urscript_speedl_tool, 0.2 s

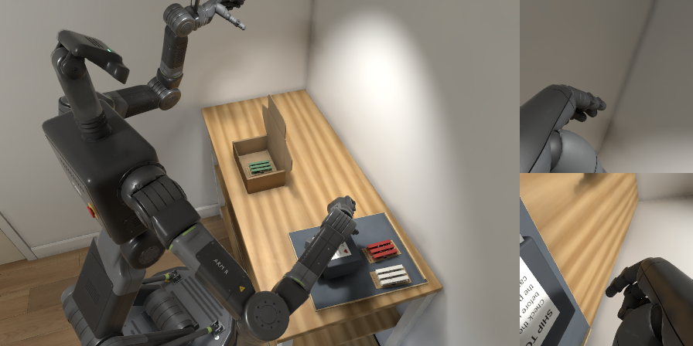R 261 924 688, 60 78 19, -30 0 95, 44, tips 15 6 124, 15 87 126, 6 43 74, -10 40 66, -21 40 59. L -65 497 1198, 88 43 19, 4 34 -94, 96, tips 15 12 123, 21 -106 124, 4 -106 125, -13 -107 122, -28 -104 102. Base. Camera 1048, -1 72 70, 100 1 0

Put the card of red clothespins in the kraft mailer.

speedl(in_tool([-0.061, -0.158, 0.155, 0.03, -0.08, -0.02]), a=5) # right
rq_move(138) # right
set_thumb([0.000, 0.000, 0.000]) # right
set_index([0.000, 0.000, 0.000]) # right
set_middle([0.000, 0.000, 0.000]) # right
set_ring([0.000, 0.000, 0.000]) # right
set_little([0.000, 0.000, 0.000]) # right
speedl(in_tool([0.000, 0.000, 0.000, 0.00, 0.00, 0.00]), a=5) # left
rq_move(0) # left
set_thumb([0.000, 0.000, 0.000]) # left
set_index([0.000, 0.000, 0.000]) # left
set_middle([0.000, 0.000, 0.000]) # left
set_ring([0.000, 0.000, 0.000]) # left
set_little([0.000, 0.000, 0.000]) # left
set_base([0.000, 0.000, 0.00])
